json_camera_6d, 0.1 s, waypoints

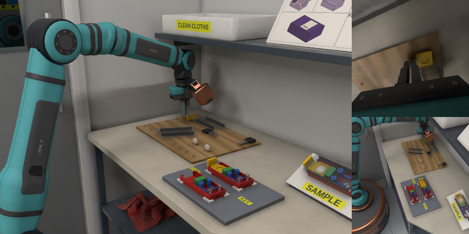R 38 -12 1478, 6 94 33, 90 -19 40, 7. Camera 482, -2 -95 -31
{"arm": {"position": [0.038, -0.012, 1.478], "rotation": [-0.440, -0.275, 0.855, 0.896, -0.194, 0.399], "gripper": 0.007}}

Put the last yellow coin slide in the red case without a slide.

{"arm": {"position": [0.031, -0.036, 1.460], "rotation": [-0.432, -0.318, 0.844, 0.849, -0.459, 0.262], "gripper": 0.000}}
